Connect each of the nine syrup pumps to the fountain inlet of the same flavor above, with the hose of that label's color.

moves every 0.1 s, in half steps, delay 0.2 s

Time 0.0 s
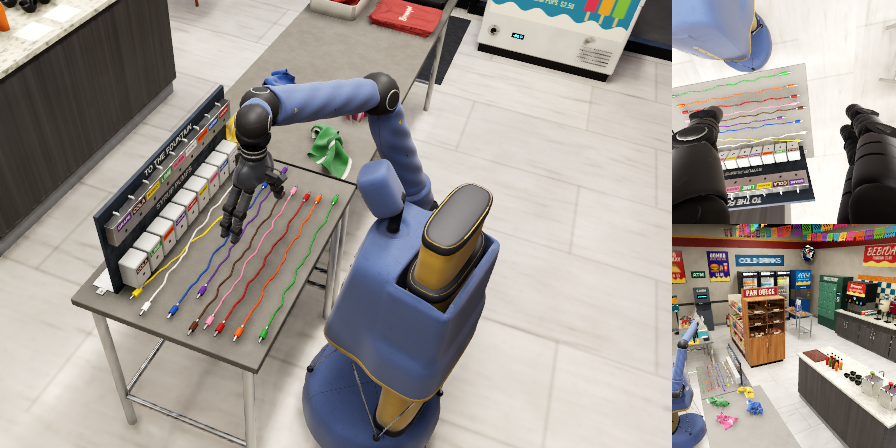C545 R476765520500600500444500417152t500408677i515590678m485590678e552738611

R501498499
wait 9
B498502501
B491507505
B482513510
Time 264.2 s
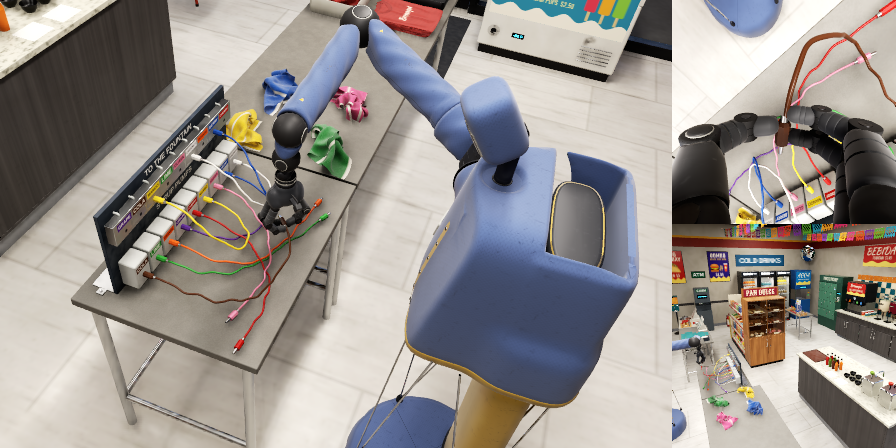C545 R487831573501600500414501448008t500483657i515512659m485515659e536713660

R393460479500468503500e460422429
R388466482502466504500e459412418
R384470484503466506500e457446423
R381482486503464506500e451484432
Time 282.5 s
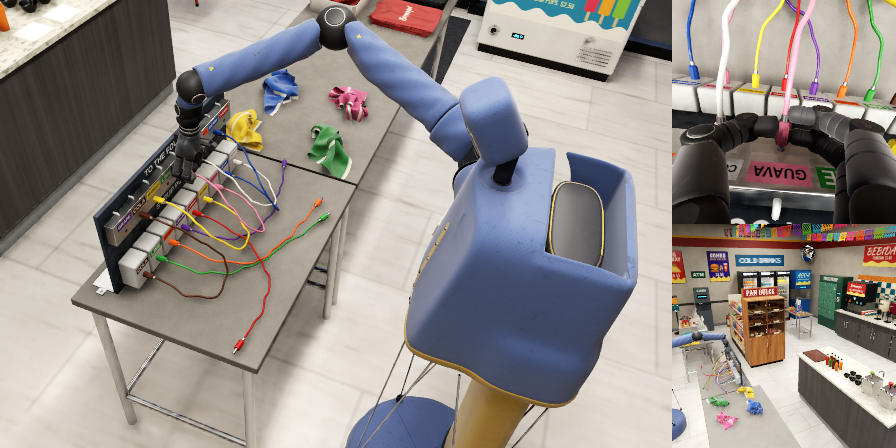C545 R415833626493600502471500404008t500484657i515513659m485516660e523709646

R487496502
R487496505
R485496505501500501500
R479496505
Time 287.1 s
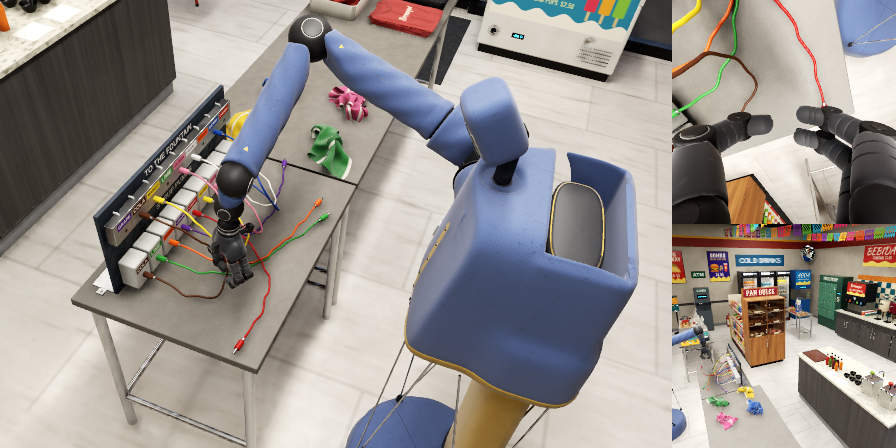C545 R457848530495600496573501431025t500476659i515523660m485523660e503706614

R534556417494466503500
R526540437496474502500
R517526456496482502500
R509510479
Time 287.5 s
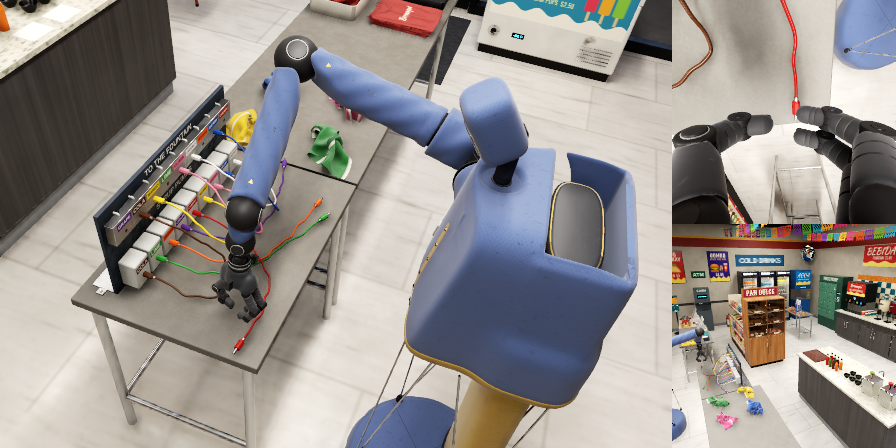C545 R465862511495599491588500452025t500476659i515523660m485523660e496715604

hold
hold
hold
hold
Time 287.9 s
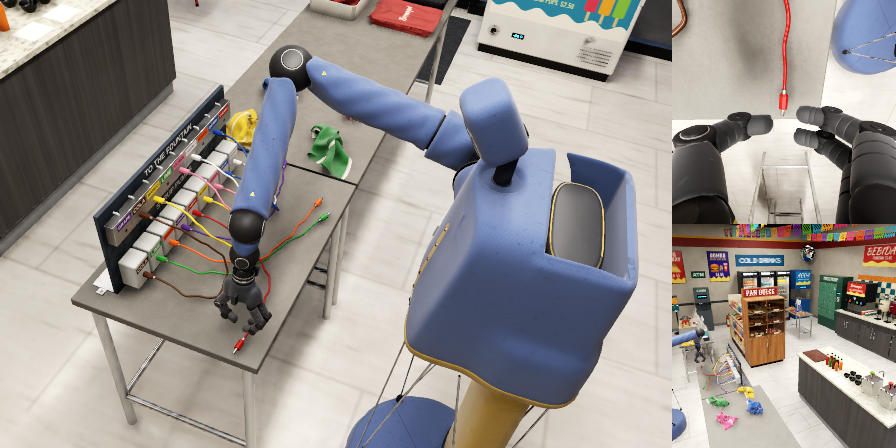C545 R466864508495599489590500457025t500476659i515523660m485523660e495717603

hold
R500500497
hold
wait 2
R500522497503500500500
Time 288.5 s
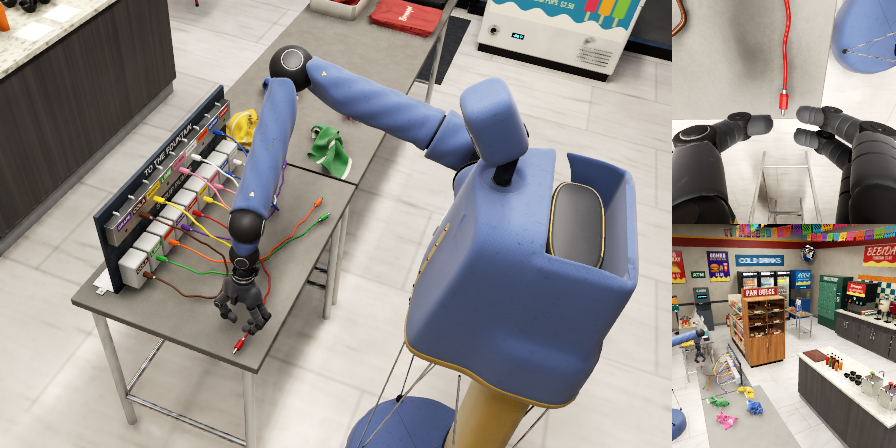C545 R466864508495599489590500457025t500476659i515523660m485523660e495717603

R498548496504500498500
R498572496506500497500e479550469
R498580496507500498500e479554467
R500574494e482556469
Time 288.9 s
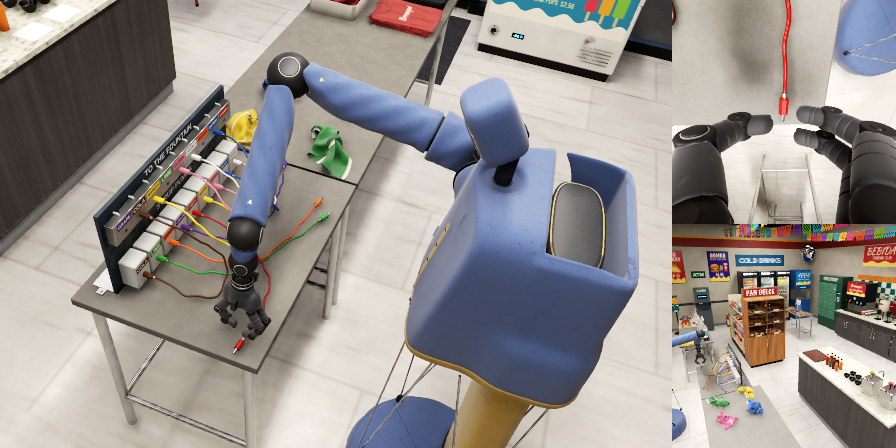C545 R466874507497600492590499457025t500476659i515523660m485523660e492723599

R503558497
R501538499
R503526500
R500510500
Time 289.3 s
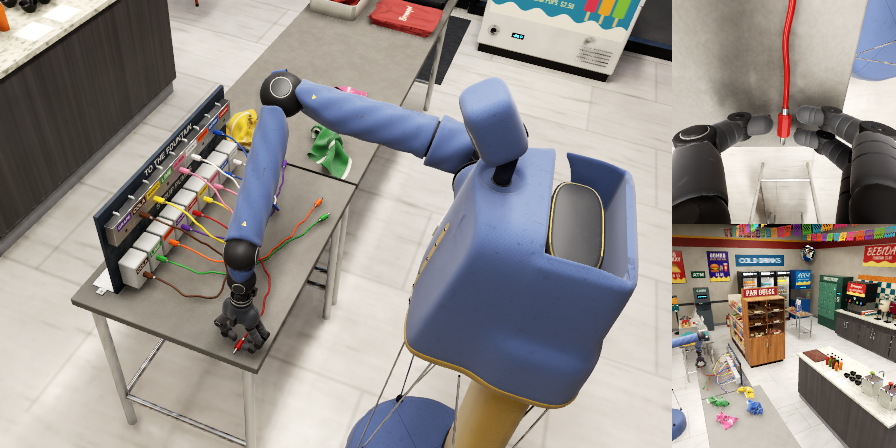C545 R466887507497600493590500457025t500476659i515523660m485523660e490733594

hold
R501502499t500499500
Ri500501502
Rt500504500i500497502m500496500
Rm500495500
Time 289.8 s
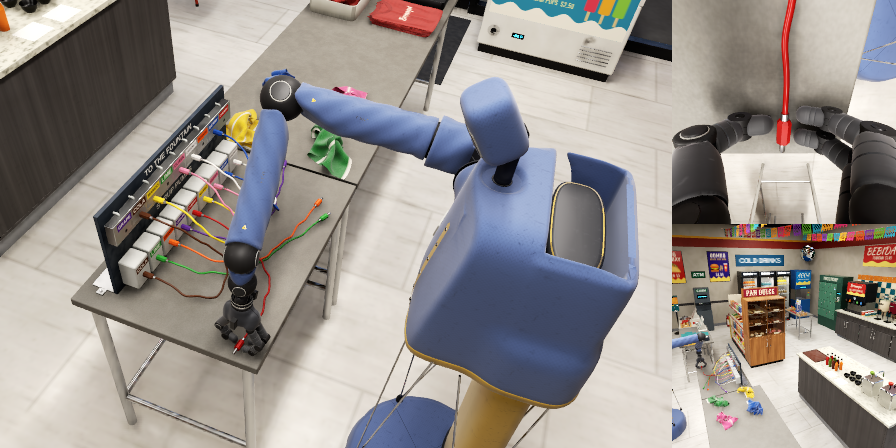C545 R466889507497600494590500457024t500476658i515523659m485523660e489734594

Rt500504500i500496501m500495500
Rt500503500i500496501m500495500
Rt500503500i500496501m500495500
Rt500498500i500497501m500500499
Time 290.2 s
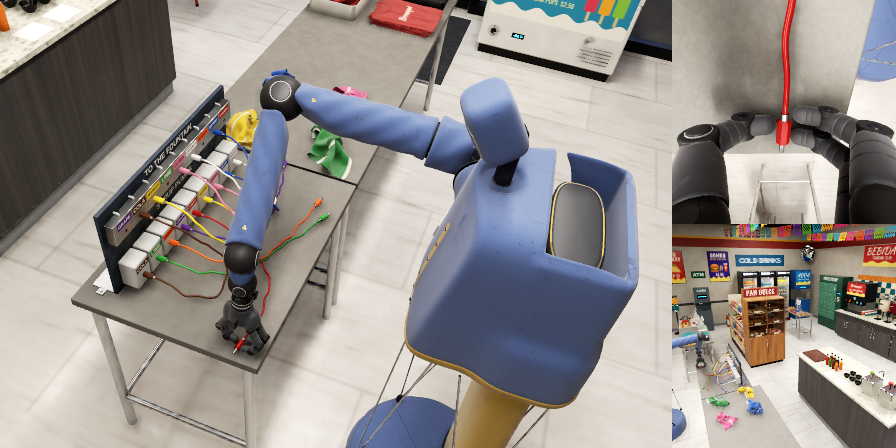C545 R466889507497600494590500457015t500480658i515518659m485518660e489734594

Ri500497501m500501499
Ri500496501
hold
Ri500497501
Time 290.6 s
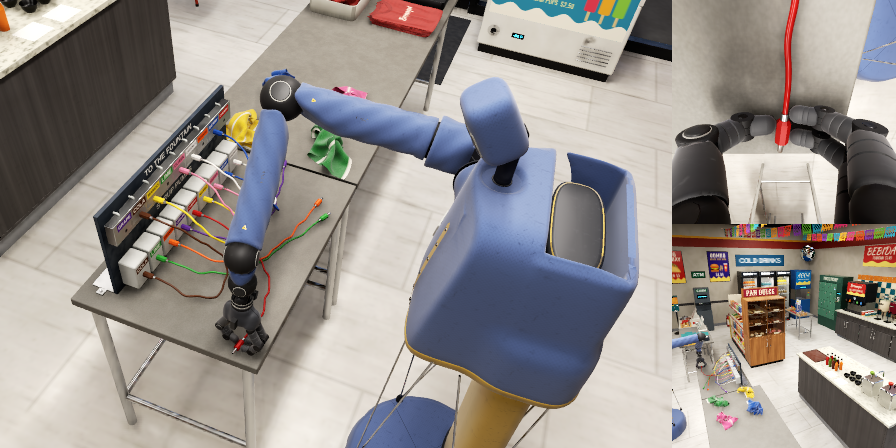C545 R466889507497600494590500457015t500479658i515514659m485518660e489734594

Rt500506498i500499500m500497499
Rt500515493i500492496m500489495
Rt500523486i500485491m500482490
Rt500524485i500482490m500480489
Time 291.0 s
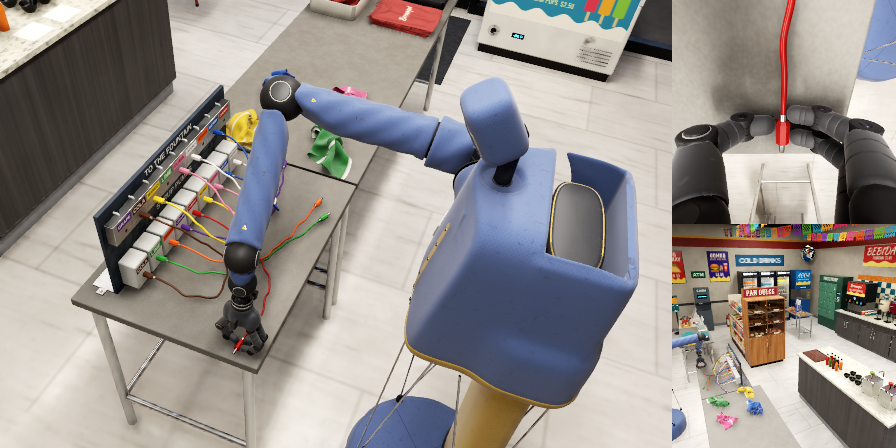C545 R466889507497600494590500457011t500481657i515512658m485517659e489734594

hold
Rm500480489
Ri500481490
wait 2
R501476501504500498500
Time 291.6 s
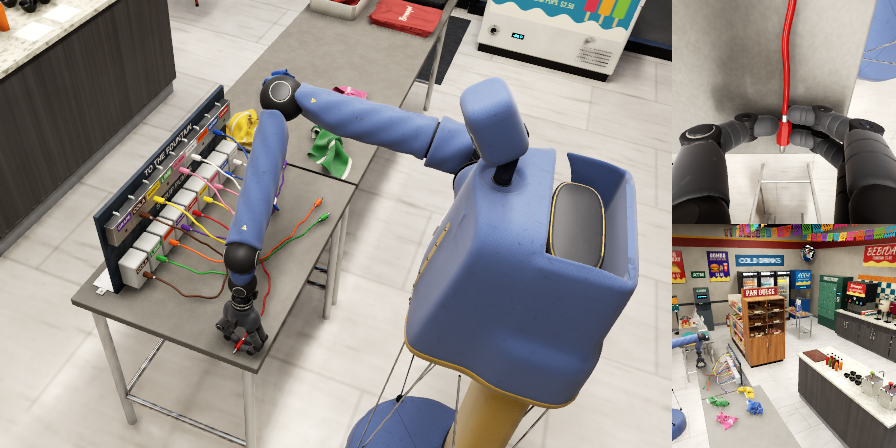C545 R466889507497600493590500457009t500483657i515512658m485516659e489734594

R506450505506502497500
R512420511506506497500e510438504
R522402518508510497500e514424508
R532408522507518496500e517434516
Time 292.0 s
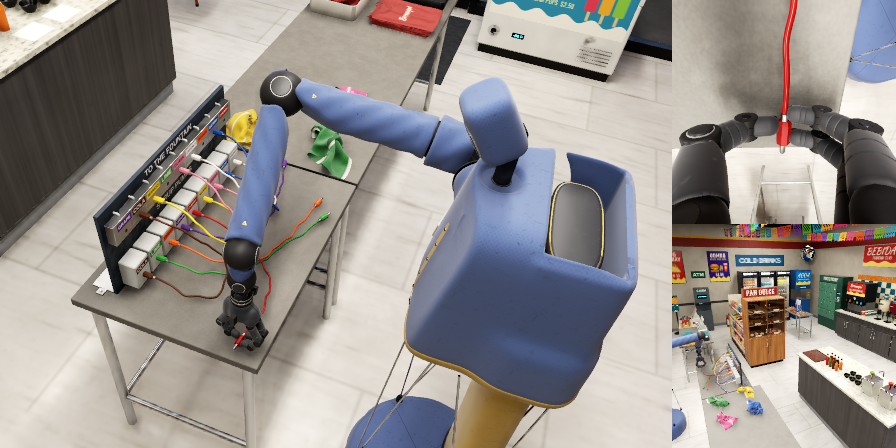C545 R467880509498600496589500455009t500483657i515512659m485516659e491726595

R537430522504522496500
R533454517501520499500
R524470515501518499500
R530470518501522499500
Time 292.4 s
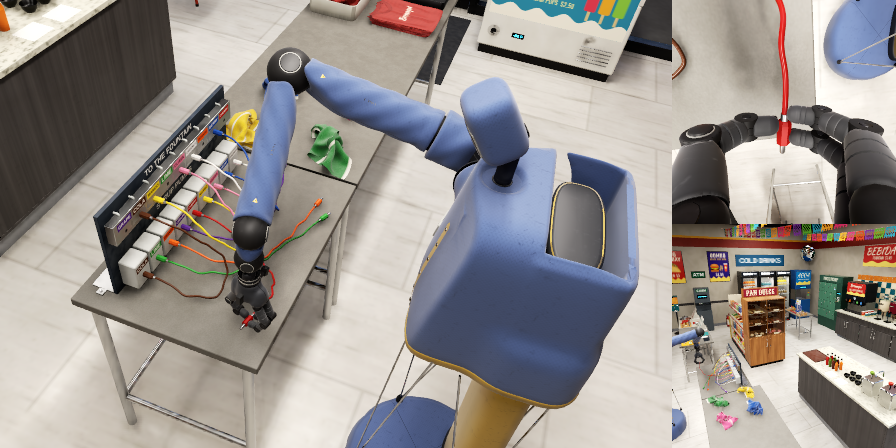C545 R474864514499600499582500443009t500483657i515512659m485516659e495715600

R542458529501530499500
R554442548500540500500e537466565
R559432569500546500500e552458585
R553430586501546499500e562460597
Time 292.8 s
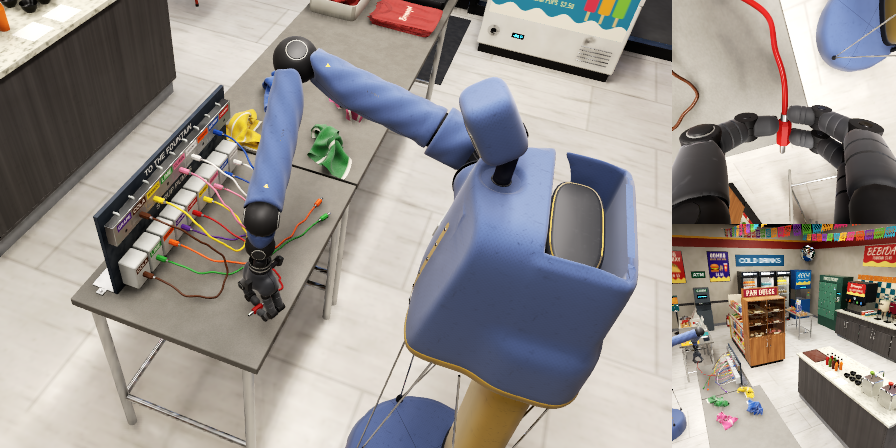C545 R482856521499600500568500426009t500483657i515512659m485516659e500710610

R544436596500544497500e572462601
R526444604500536497500e579464602
R514450610501530499500e585470602
R505458614501526499500e588478597
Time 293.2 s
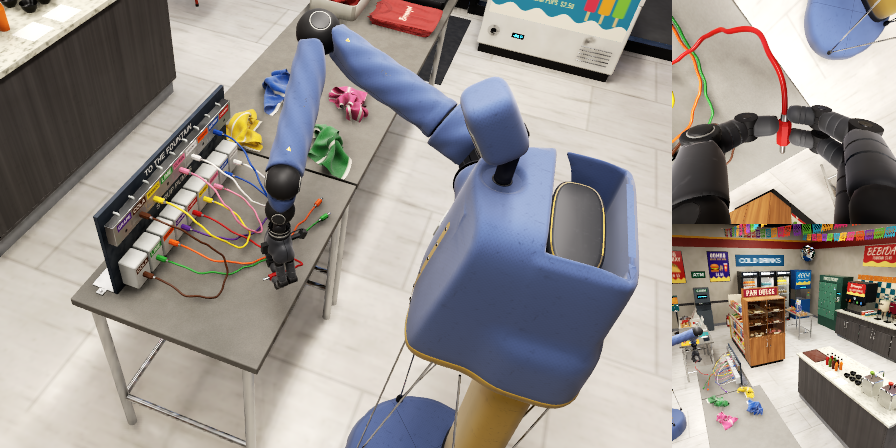C545 R491842542499600499542500409009t500483657i515512659m485516659e515700632

R495462616501522499500e590484591
R491464618501518499500e590486582
R488464618501516499500
R488464615501516499500
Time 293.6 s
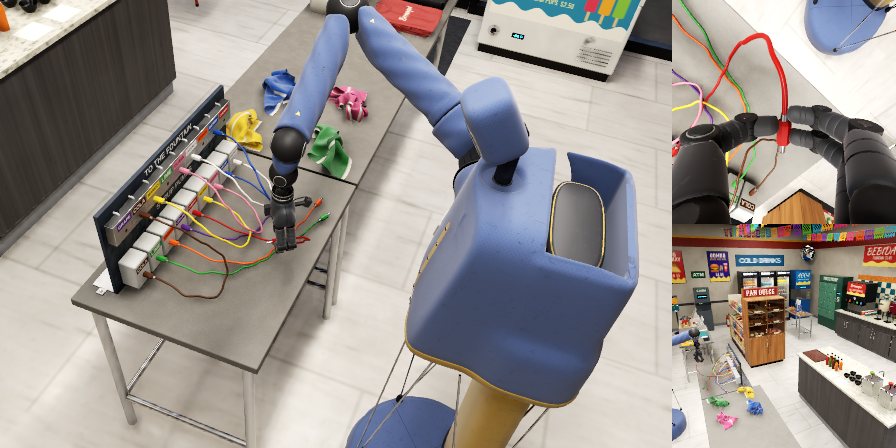C545 R490834568499600499525499403008t500483657i515512659m485516659e535696652

R489466616503516500500e584496560
R488466618503516500500e581494551
R488466615503516500500e576498547
R489466616503518500500e572502543
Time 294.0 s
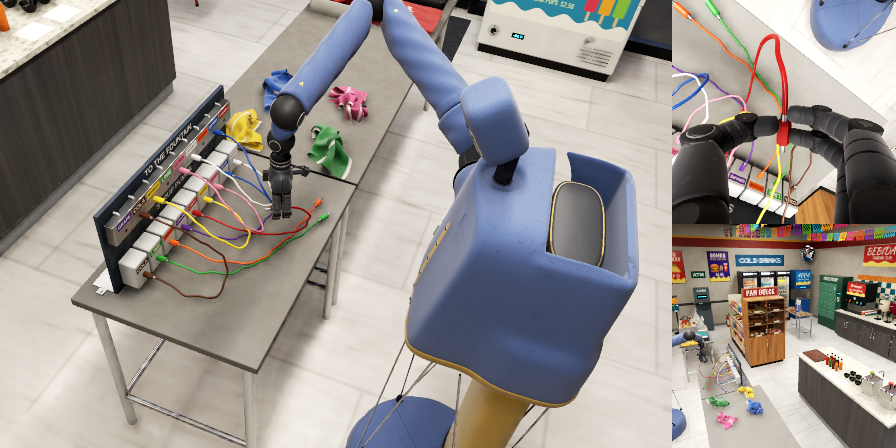C545 R487827593500600499514499401008t500483657i515512659m485516659e554695666

R488468618503518500500e566506538
R484470616501516501500e559508531
R481474617501516501500e552508527
R478480617503518503500e540512521
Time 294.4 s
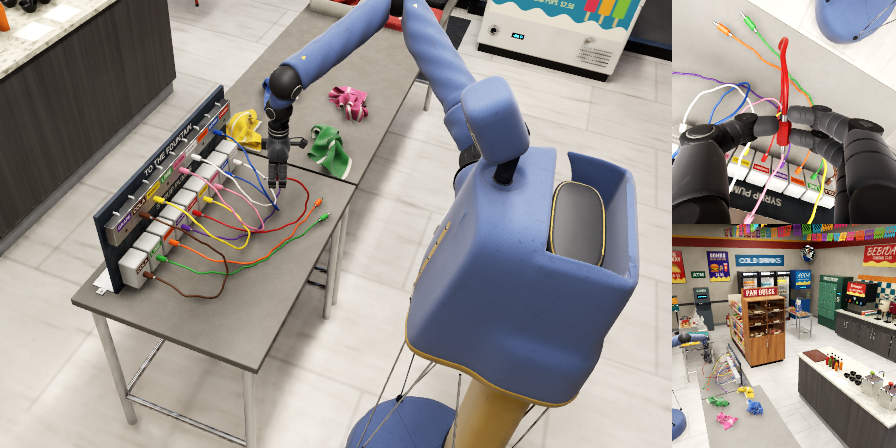C545 R484821620499600499501499400008t500483657i515512659m485516659e569695675

R474486618503518503500e534514519
R471494618504518504500e524516515
R468498616503518506500e515520514
R464502614503520506500e507524513
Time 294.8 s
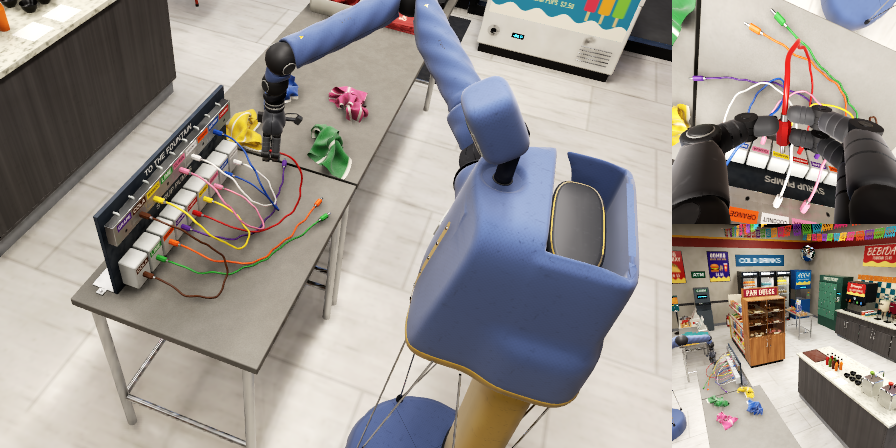C545 R478818646498600499488499401008t500483657i515512659m485516659e578697679

R459506613504520507500e500546517
R458510612504518507500e496550516
R455514612504518507500e485538508
R445524599504516507500e460530495
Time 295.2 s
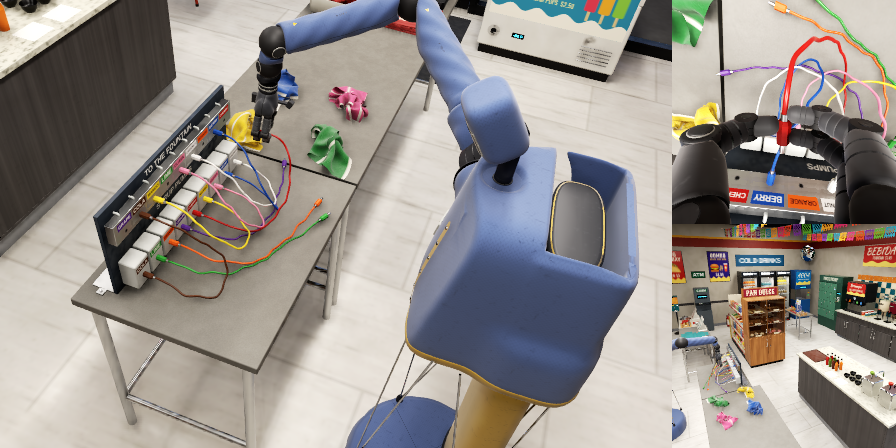C545 R469820671494600500474499403008t500483657i515512659m485516659e579705682

R432538581506512505500e437530485
R425548556e423532477
R426546532e424546478
R441532516503500503500e440550485
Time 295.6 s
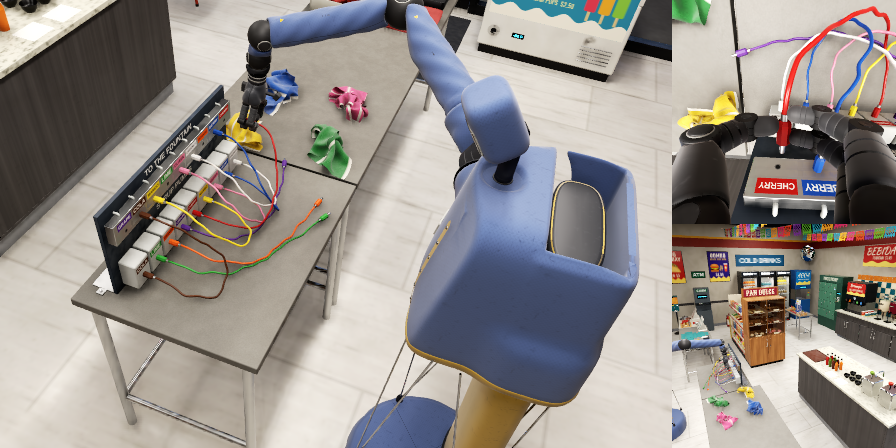C545 R455828690491600502465499406008t500483657i515512659m485516659e568710680

R459516511e456540489
R480502503
R494496497
R500496494
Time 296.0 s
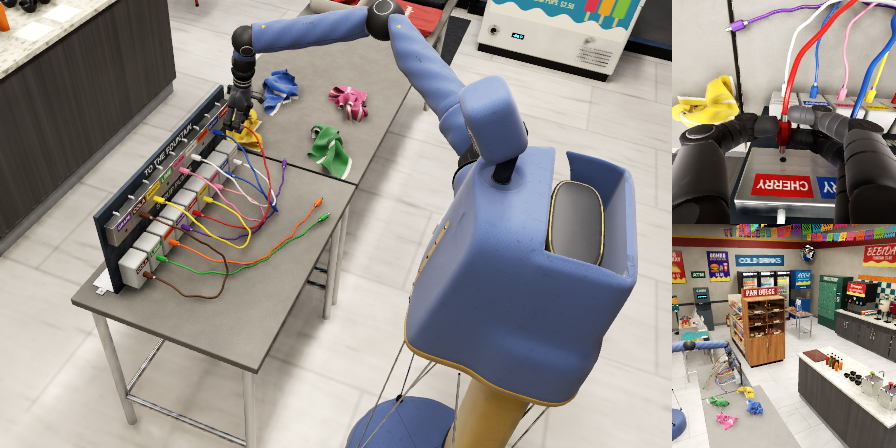C545 R446833694491600503465500406008t500483657i515512659m485516659e559717677

hold
hold
hold
R497496500498500493500
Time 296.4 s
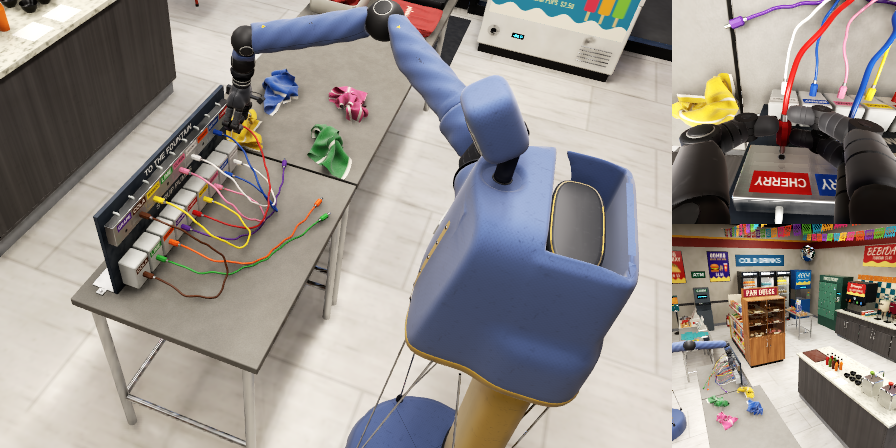C545 R445833693490599504465500406008t500483657i515512659m485516659e559717677

R490492502497500489500
R487492499497500492500
R492494500
R494494500
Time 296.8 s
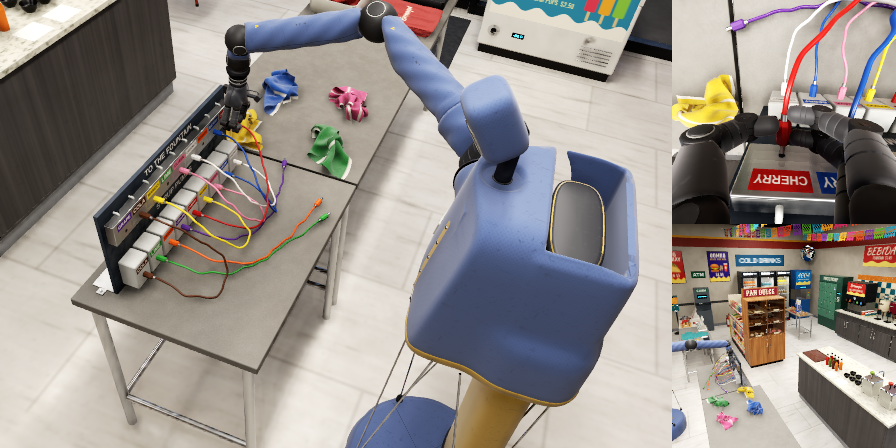C545 R444833694495600502465500406008t500483657i515512659m485516659e553717673

R497494500
R499496499
hold
hold
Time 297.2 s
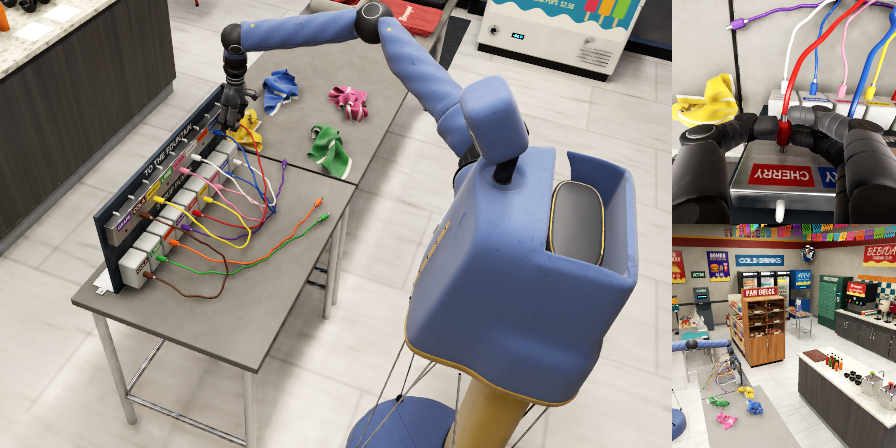C545 R443833695496600501465500406008t500483657i515512659m485516659e551717673

hold
R496496499
R492496500501500501500
R489496500
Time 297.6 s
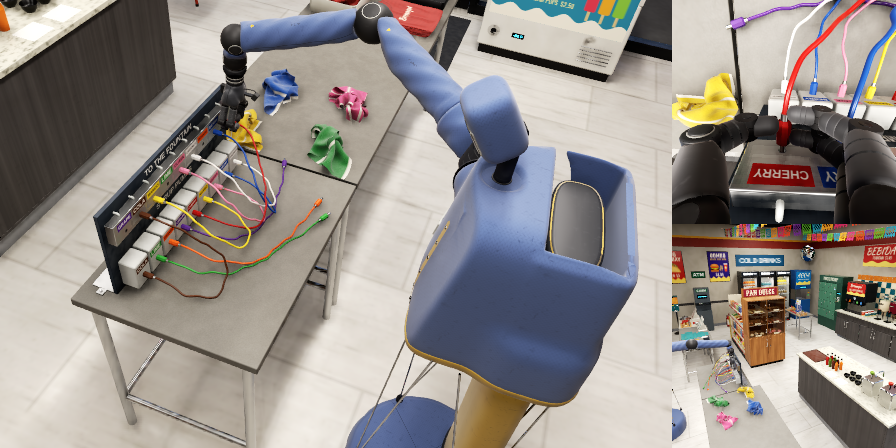C545 R442833695496600502465500406008t500483657i515512659m485516659e551717672

R487496502
R486496503501500501500
R487496502
R486496503
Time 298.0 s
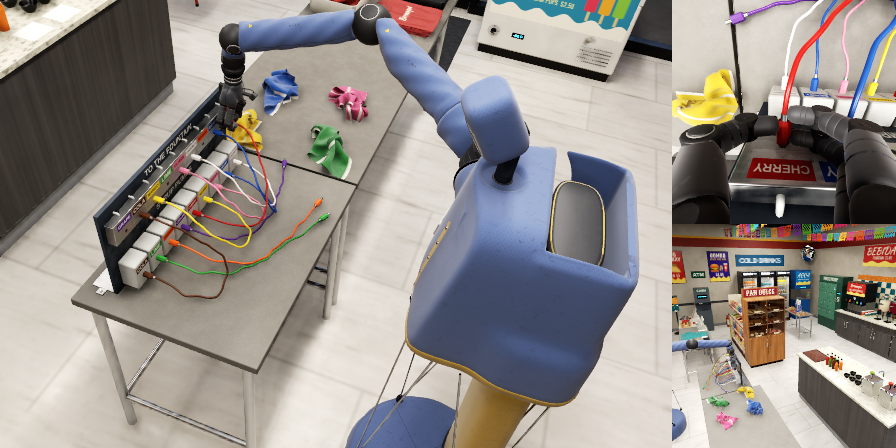C545 R440833696495600502465500406008t500483657i515512659m485516659e549718671

R483496503500500503500
R480496503
R483496506
R482496505
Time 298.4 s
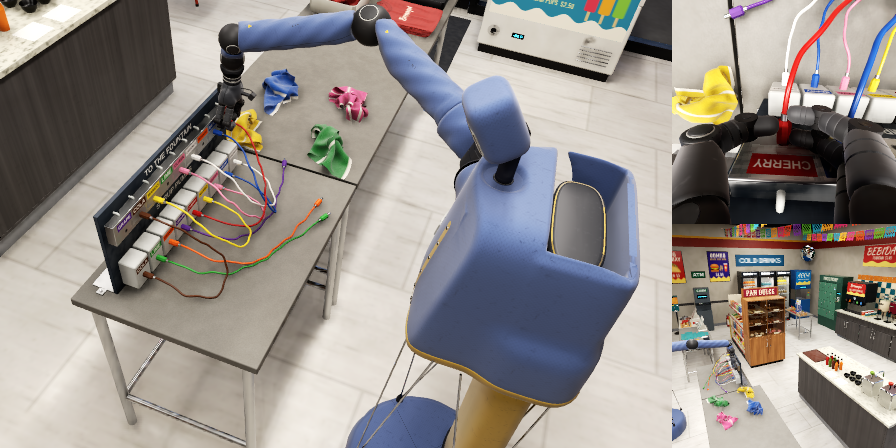C545 R439833696493600502465500406008t500483657i515512659m485516659e549718671

hold
hold
R494496500t500520487i500483490m500481490
R503496497500500500500t500510494i500493496m500491495
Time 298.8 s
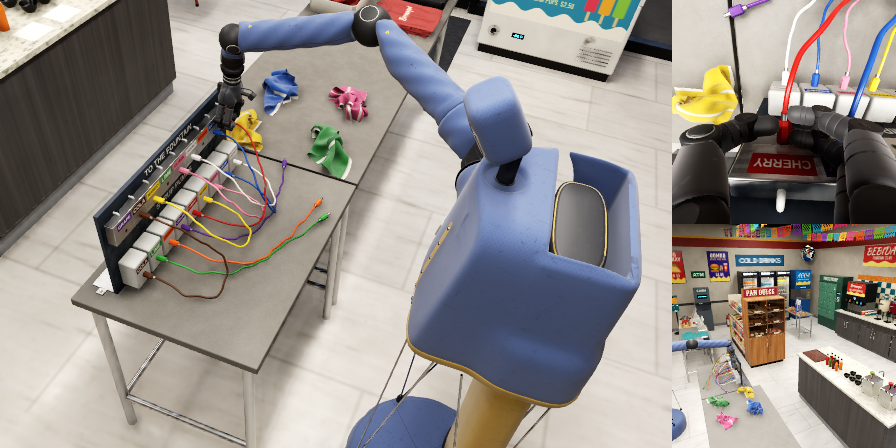C545 R439833696493600503465500406008t500484657i515512659m485516659e548719671

R504496496t500498500i500505500m500502500
Rt500493501i500510501m500506500
Rt500493502i500511502m500507501
Rt500494501i500507501m500506501
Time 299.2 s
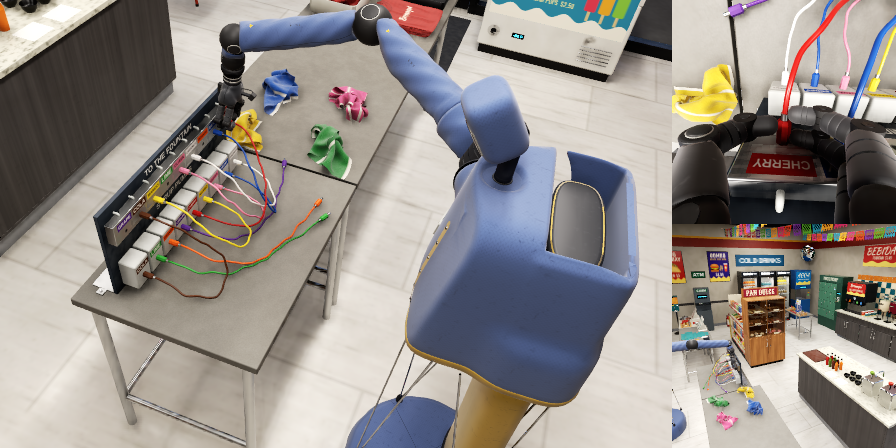C545 R439833696492600503465500406015t500480657i515517659m485518659e550718672

Rt500498501i500502501m500505502
Rm500504501
Rt500501500i500499500
hold
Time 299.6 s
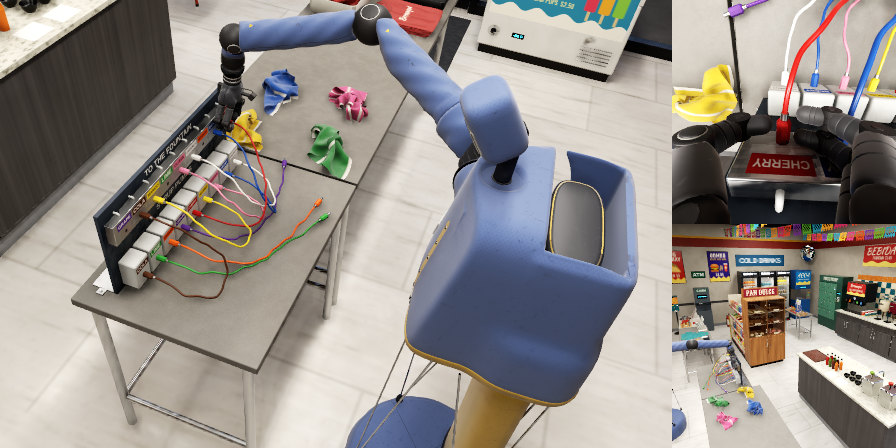C545 R439833696493600503465500406026t500475659i515523660m485524660e550718672

hold
R504496498m500499500
hold
Rm500498500
Rm500498500
hold
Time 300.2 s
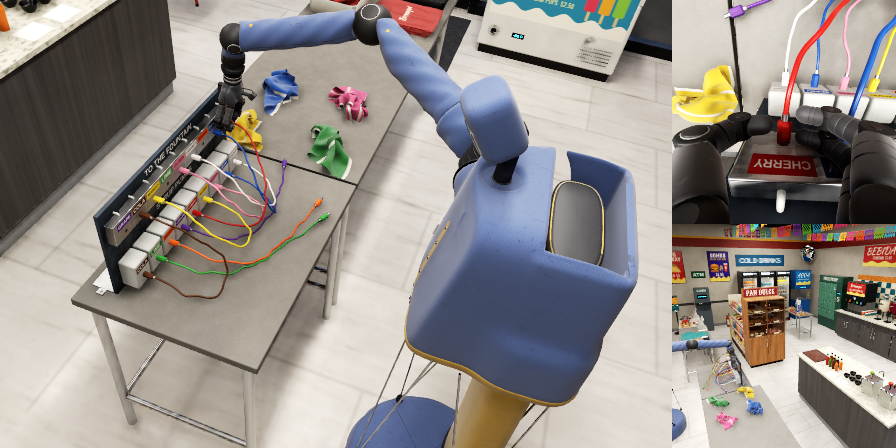C545 R439833696493600503465500406024t500476659i515522660m485523660e550718672

R505486494t500499500i500501500
R514466491498500496500
R528448485497502492500e494474489
R540438478495508490500
R557450466497520492500
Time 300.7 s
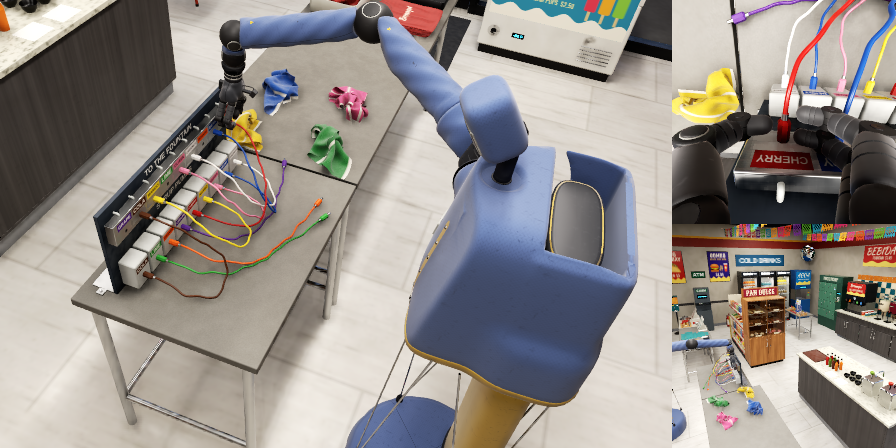C545 R442827695496600501465500406025t500475659i515523660m485523660e551714672

R575476450497538494500
R590502439498550496500e572512540
R596512434499558499500e579516542
R597518429499560499500e580524540
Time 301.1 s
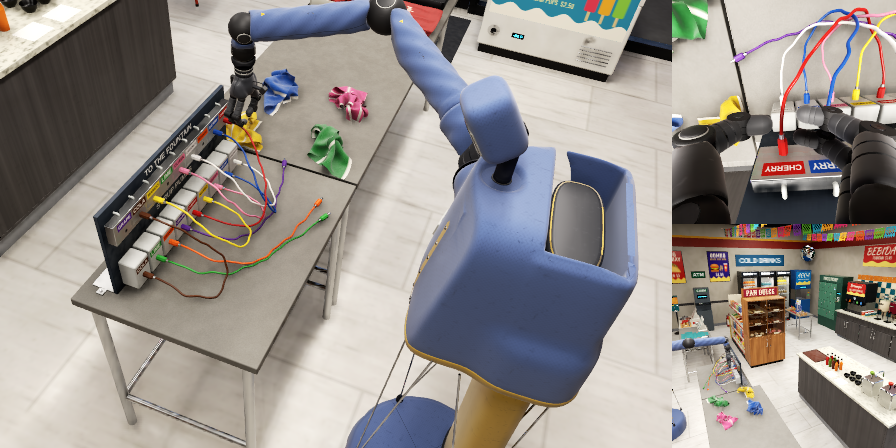C545 R457822685499600501443500418025t500475659i515523660m485523660e565711678

R597524426500562500500e577530537
R594530427500564500500e567516528
R593538428500564500500e561510522
R589546432501564501500e554522521
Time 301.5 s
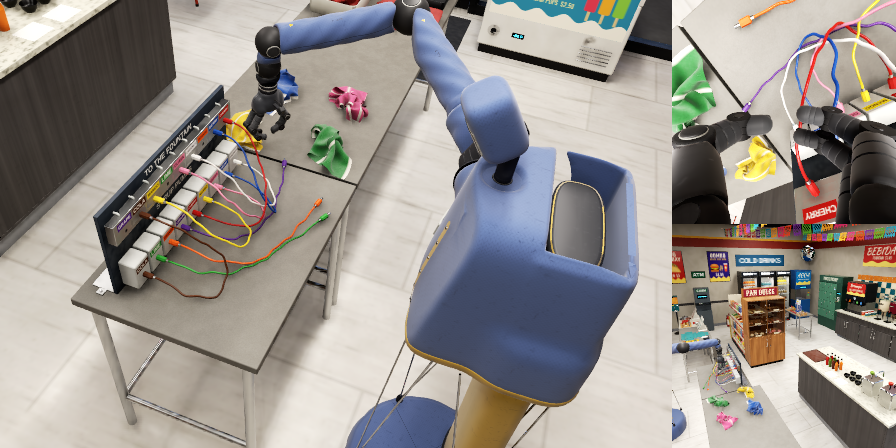C545 R478827671499600502412500452025t500475659i515523660m485523660e582715686

R589556435501566501500e547536520
R584562437503566500500e536540517
R582568440504564498500e523538513
R578570441504564498500
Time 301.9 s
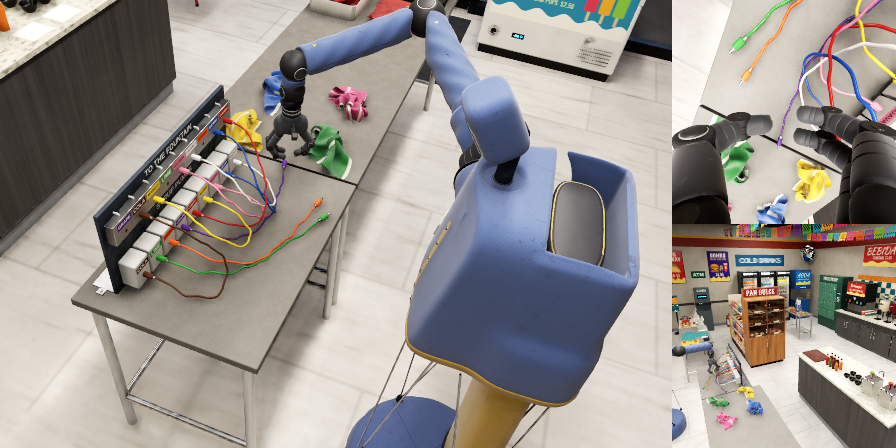C545 R497839658500600505400500499025t500475659i515523660m485523660e592720690

R576572443504564498500
R573570443506562497500
R569566447506558497500e492532503
R553548459503544497500
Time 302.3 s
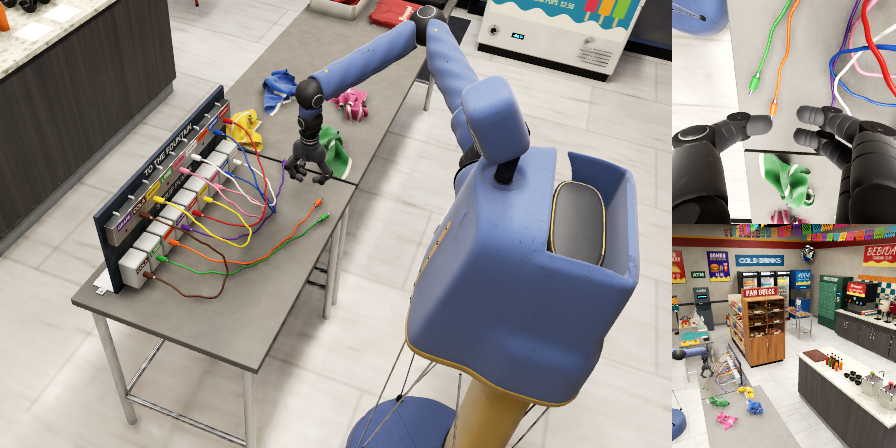C545 R513855646504600509411500545025t500475659i515523660m485523660e593728692

R529524478501524499500
R512506490500510500500
R508502494500504500500e506516503
R505504491500504500500e509528505
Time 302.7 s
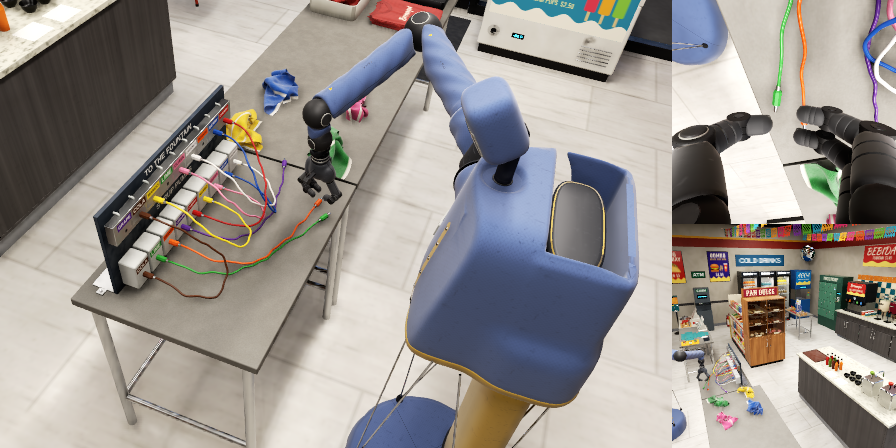C545 R521862640507599509423500563025t500475659i515523660m485523660e591731692

R504506487499504499500e514556508
R504506487499504499500e523576511
R508504494500506500500e527576509
R511502500501506501500e526562505
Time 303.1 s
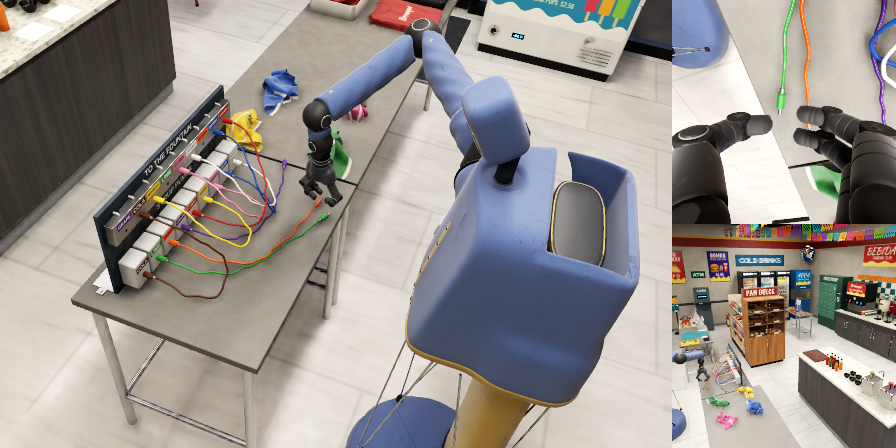C545 R522864639508599508425501566025t500475659i515523660m485523660e593742693

Re517538502
hold
hold
R500496497500500500500
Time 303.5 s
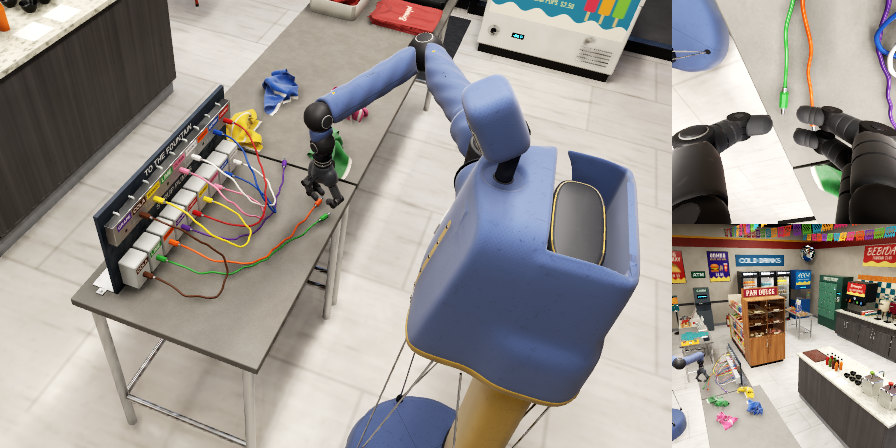C545 R523864639508599509426500568025t500475659i515523660m485523660e597750694

R500504497
R500526497499502501500e500498500
R501550496497502503500e497490500
R501570496496500504500e497494500
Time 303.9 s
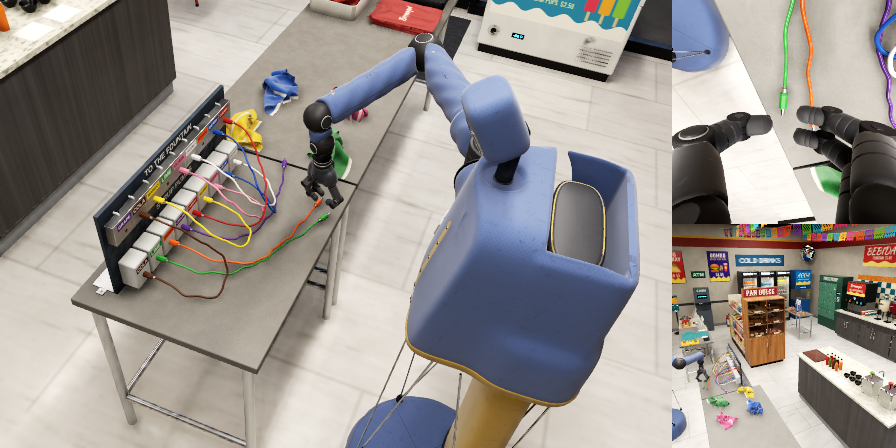C545 R523867639508599508427500568025t500475659i515523660m485523660e596750694

R501578496496500504500e501514501
R501570496e501526501
R501554496e497524500
R503536497500500503500e504516501
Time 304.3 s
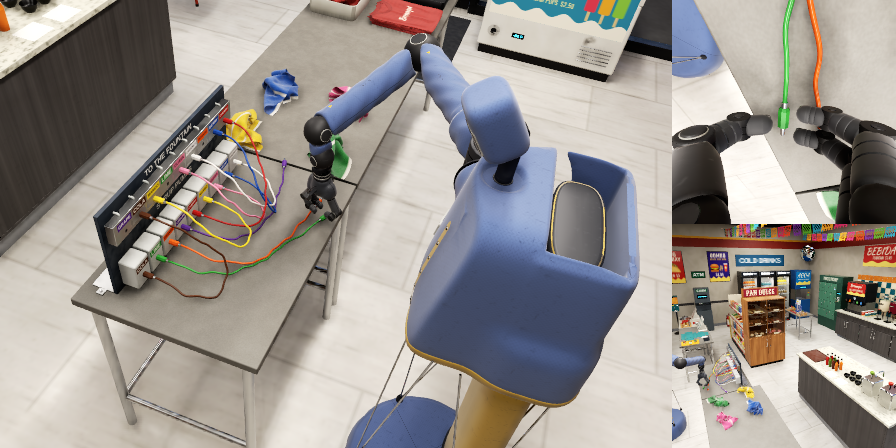C545 R523883638506600506427500568025t500475659i515523660m485523660e594752693

R501520496
R503506497499500501500
R501502499
hold
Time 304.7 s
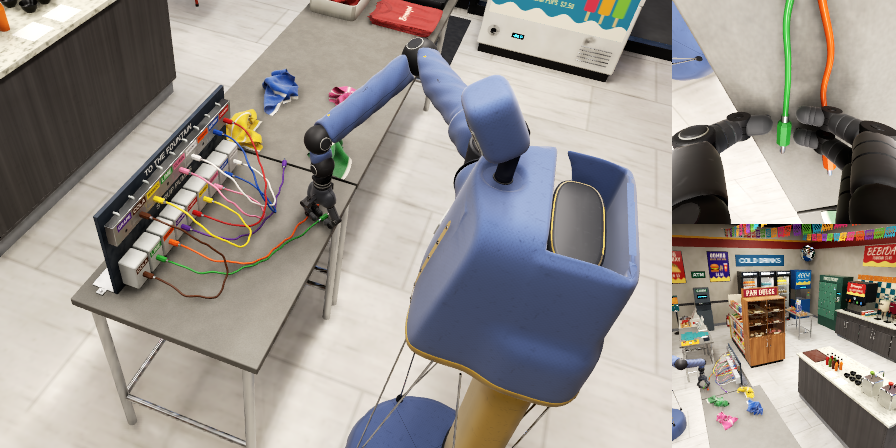C545 R523888638505600505427500568025t500475659i515523659m485523660e593754693

hold
Rt500505500i500496501m500495500
hold
Rm500495500
Rt500503500i500496501m500495500
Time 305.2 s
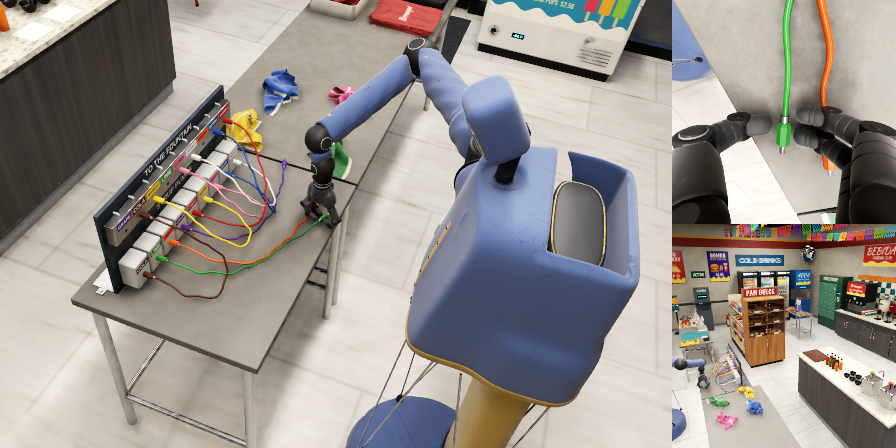C545 R522889638504600505427500568021t500478658i515521659m485520660e594754693

Rt500503500m500495500
Rt500498500i500496501m500500499
Ri500496501m500501499
Ri500496501
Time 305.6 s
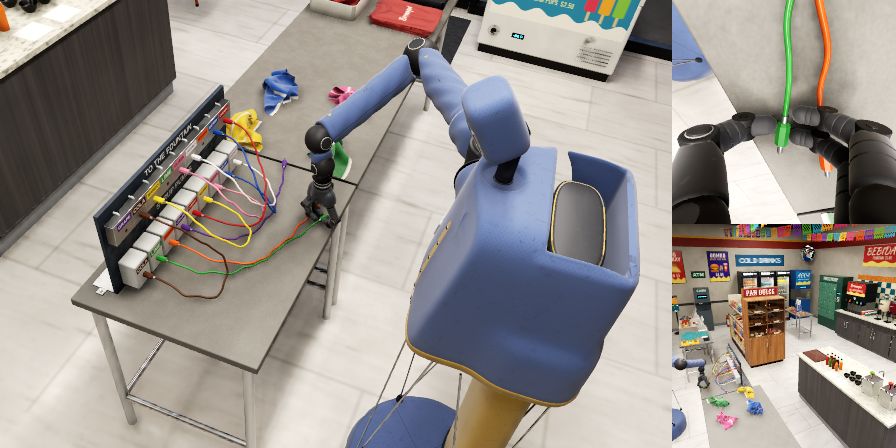C545 R522889638504600505427500568014t500481659i515518659m485516661e594754693

Ri500496501
Ri500496501
Ri500496500
Ri500496500
